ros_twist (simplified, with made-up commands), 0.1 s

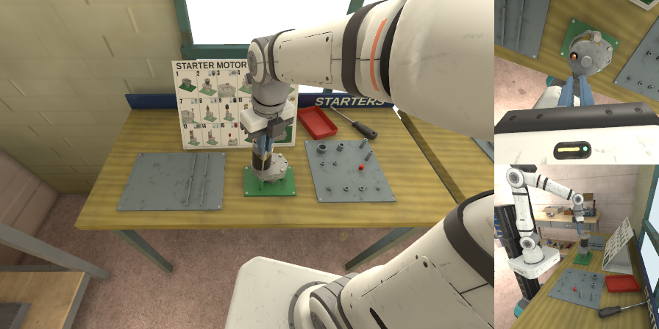R 366 210 199, 0 0 -100, 67 -75 1, 9. Camera -3 167 605, 60 14 -79, 23 -97 0

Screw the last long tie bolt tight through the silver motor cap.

twist: {linear: {x: 0.000, y: 0.000, z: 0.000}, angular: {x: 0.00, y: 0.02, z: -2.00}}
gripper: {position: 0.000}
